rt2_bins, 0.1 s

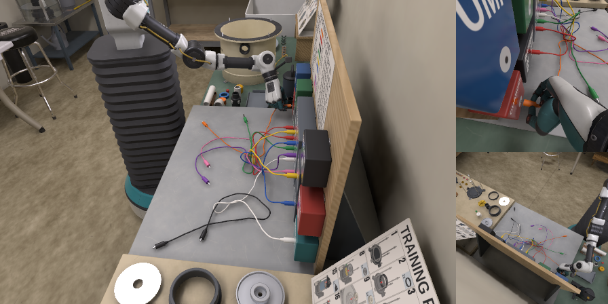R 640 -329 827, 56 -1 -83, -38 -89 -24, 1, tips 15 35 106, 18 56 108, 7 45 63, -10 43 55, -22 42 51. Base. Camera 306 -1494 1583, 4 77 -64, 99 -10 -5

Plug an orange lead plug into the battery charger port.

0 129 128 128 128 129 128 255 128 128 128 128 128 128 128 128 128 128 128 128 128 128 128 128 128 128
